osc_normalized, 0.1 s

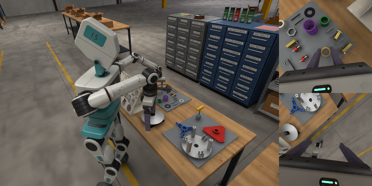R 446 -243 1184, 0 0 -100, 0 -100 0, 128. L 369 566 806, 11 -41 -90, -96 -28 1, 43. Base. Camera 583 -875 1789, -24 80 -56, 97 26 -5

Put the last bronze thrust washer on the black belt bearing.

[0.000, 0.000, 0.000, 0.000, 0.000, 0.000, -1.00, 0.003, -0.006, 0.045, 0.000, 0.000, 0.000, 0.50, 0.000, 0.000, 0.000]
